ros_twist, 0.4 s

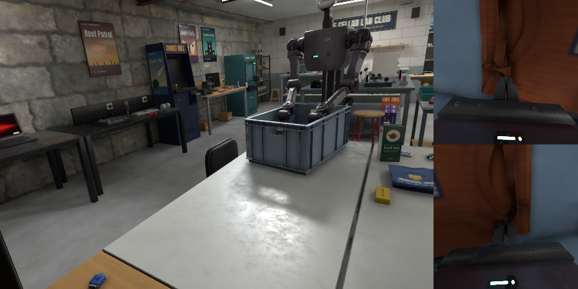R 532 -96 34, 16 0 -99, 99 -4 16, 8. L 542 109 33, 16 -1 -99, -99 4 -16, 3. Base. Camera 2002 687 589, -70 -65 -30, -66 75 -8

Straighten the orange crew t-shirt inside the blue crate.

right_twist: {linear: {x: 0.001, y: -0.002, z: 0.005}, angular: {x: 0.00, y: 0.00, z: 0.00}}
right_gripper: {position: 0.008}
left_twist: {linear: {x: -0.003, y: 0.001, z: 0.008}, angular: {x: 0.00, y: -0.02, z: 0.00}}
left_gripper: {position: 0.000}
cmd_vel: {linear: {x: 0.000, y: 0.000}, angular: {z: 0.000}}
